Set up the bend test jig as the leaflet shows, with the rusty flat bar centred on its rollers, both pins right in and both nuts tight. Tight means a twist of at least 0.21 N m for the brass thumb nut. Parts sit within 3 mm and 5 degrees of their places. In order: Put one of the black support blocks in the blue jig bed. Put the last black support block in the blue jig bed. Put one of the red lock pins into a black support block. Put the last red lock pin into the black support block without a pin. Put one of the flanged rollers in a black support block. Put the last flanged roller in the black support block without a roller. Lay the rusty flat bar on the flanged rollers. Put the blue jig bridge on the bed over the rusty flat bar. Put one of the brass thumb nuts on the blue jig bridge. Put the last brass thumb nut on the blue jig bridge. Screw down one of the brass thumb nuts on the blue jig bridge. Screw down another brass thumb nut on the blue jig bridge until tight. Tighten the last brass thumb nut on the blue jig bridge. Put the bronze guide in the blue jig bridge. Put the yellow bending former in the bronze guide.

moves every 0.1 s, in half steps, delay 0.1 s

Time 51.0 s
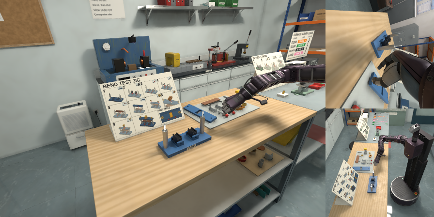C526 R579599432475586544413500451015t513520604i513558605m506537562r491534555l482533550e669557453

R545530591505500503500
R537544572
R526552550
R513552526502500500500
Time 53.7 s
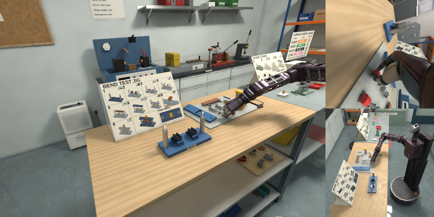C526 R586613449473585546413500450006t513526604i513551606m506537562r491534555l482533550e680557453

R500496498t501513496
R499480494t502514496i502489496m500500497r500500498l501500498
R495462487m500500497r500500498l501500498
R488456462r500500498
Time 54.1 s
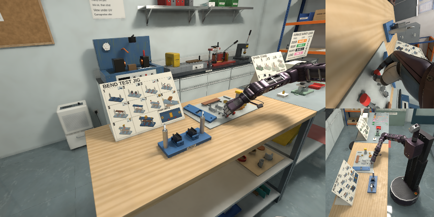C526 R586611449473585546413500450004t513527604i513550605m506537559r492534553l483533547e680556453

R476458433t501513496m500500497r500500498l500500498
R467470409
R462478393i502488496m500500498r500500498l500500498
R460486386500502500500m500500498r500500498e416528491
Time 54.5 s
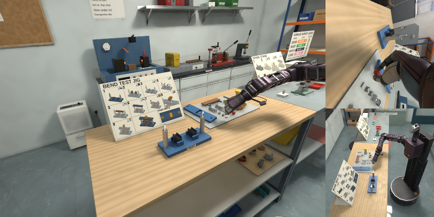C526 R581604435473585546413500450004t513527604i513550605m506537555r492534551l482533545e671559452

R460490384
R460494384
R460496384t502512496m500501498r500501498l500501499
R458498384e392530453
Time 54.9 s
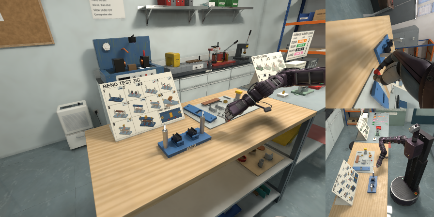C526 R573602413474585546413500451004t512527604i514551605m506537554r492534549l482533544e652566448

R454498385e383506446
R448498386e378478443
R441496390500502502500e379460439
R432496397e388460429
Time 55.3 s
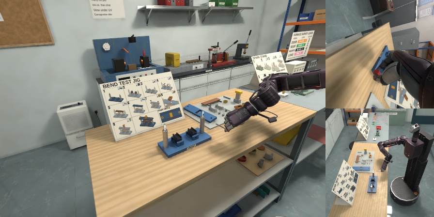C526 R564602391474585546413500451004t513527604i514551605m506538552r492535547l482534543e628564437

R424496407e404476422
R413496424502500500500e422490420
R400498441e435492421
R390500461
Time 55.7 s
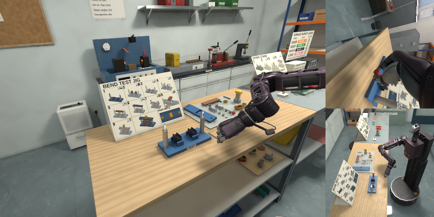C526 R548601374475584548412501452004t513527604i514551605m506538552r492535547l482534543e611560421

R386506480
R398518490498500502500
R418532496
R451542498
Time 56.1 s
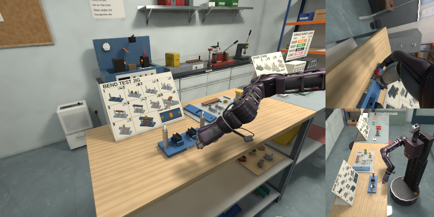C526 R527604370475584548412501453004t513527604i514551605m506538552r492535547l482534543e604561407

R476542501
R494528501
hold
hold
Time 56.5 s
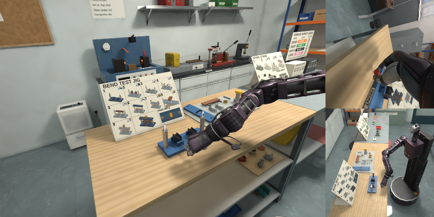C526 R522610370475584548412500453004t513527604i514551605m506538552r492535547l482534543e603564404

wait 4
R502500500
hold
hold
hold
R500498502505502503500
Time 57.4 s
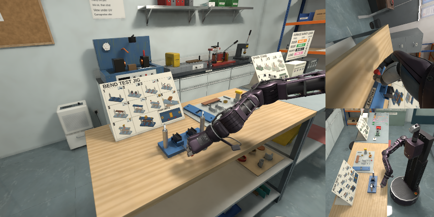C526 R522611370474584547412500452004t513527604i514551605m506538552r492535547l482534543e604564404

R499496506507504505500
R497498507
R497498507
R497498507
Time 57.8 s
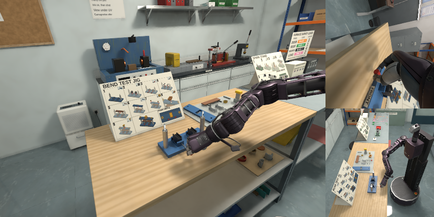C526 R521610372473582550411499454004t513527604i514551605m506538552r492535547l482534543e604564404

R497498507
hold
hold
Rt503512496r500501499l500501500
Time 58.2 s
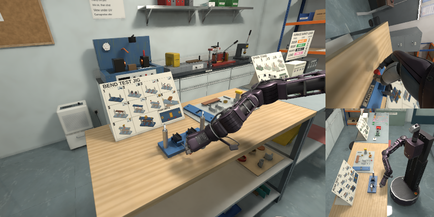C526 R521610373473582550411499454004t513527604i514551605m506538552r492535547l482534543e604564405

hold
hold
R497500505
R495500513
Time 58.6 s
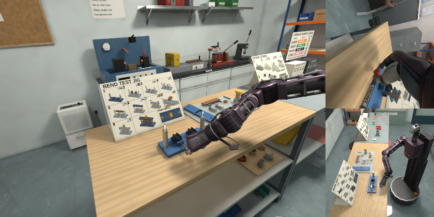C526 R520610373473582550411499454004t514527604i514551605m506538552r492536547l482535543e604564405

R491498518
R490498522
R487498525
R485500528
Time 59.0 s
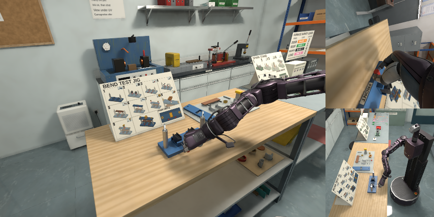C526 R518610377473582550411500454004t514527604i514551605m506538552r492536547l482535543e604563405

R485498528
R487498525
R490498520
R493500518
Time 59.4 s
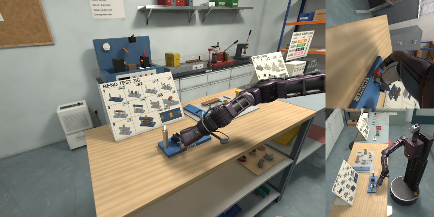C526 R515610383474582550411500454004t514527604i514551605m506538552r492536547l482535543e604563406

R495500513
R496498509
R497498505
Re500490502
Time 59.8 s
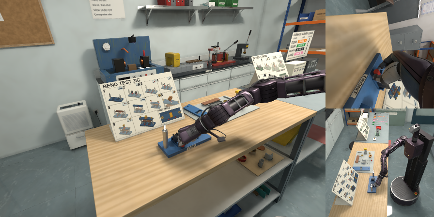C526 R514610385473582550411500454004t514527604i514551605m506538552r492536547l482535543e604563406

hold
hold
hold
R502498498500500500500t501506498i501494498
Rt499500500i500499500
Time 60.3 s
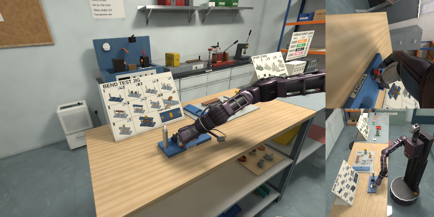C526 R514610385473582550411499454005t514527604i514551605m506538552r492536547l482535543e604562406

Rt500498500i500502500
Rt500496500i500504500
Rt500494500i499506500m500499502r500500501l500500501
R502496500i499506500m500498506r500499505l500499503
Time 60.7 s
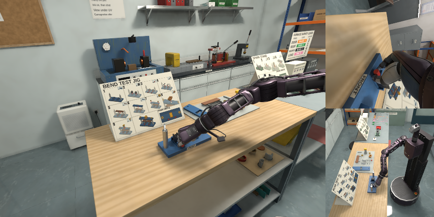C526 R514610385473582550411499454010t514523604i514555605m506538553r492536547l482535543e604561406

R502480500i499504500m500499507r500499504
R506460499t499499500m500499506l501499505
R527446503m499500505r500498503
R553448510r500498503l500499503
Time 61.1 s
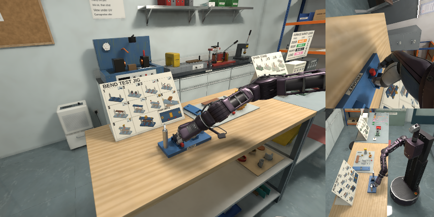C526 R516604385473582550411499454015t513520604i513559605m506536560r492534551l482533548e604559410

R581462518
R600480522498498498500r500500502l500500501
R607494533
R605502546
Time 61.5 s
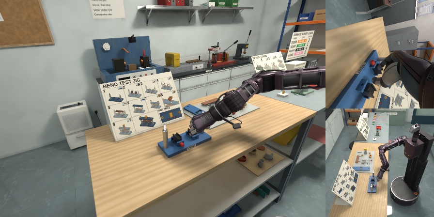C526 R533599390472583549412499453015t513520604i513559605m505536562r492533554l482533550e614558426

R600504559r500501501e577496578
R595504566499500496500
R589502574
R585504577497498496500
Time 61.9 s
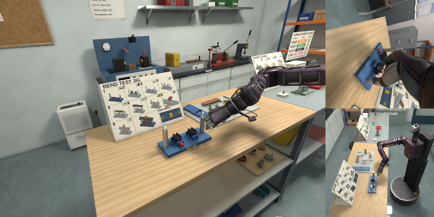C526 R552599403473583549412499453015t513520604i513559605m505536562r492534555l482533550e631557441

R581504579
R580504582
R578504582500500498500e608478541
R576502584
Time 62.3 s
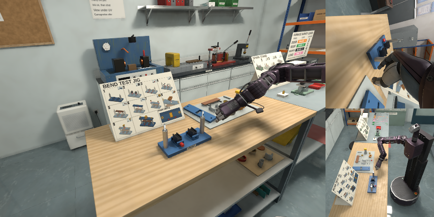C526 R568600419473584548412499452015t513520604i513559605m505536562r492534555l482533550e652555451

R575502587
R575504587498500498500
R574508585498498498500
R572510585
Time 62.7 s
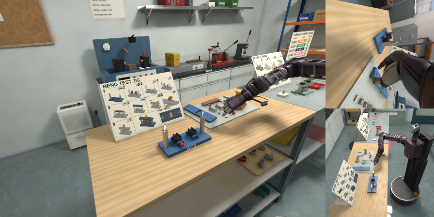C526 R583601436473584546413499451015t513520604i513559605m505536562r492534555l482533550e674550454

R571514586500498498500
R568520582
R557530568
R546540554
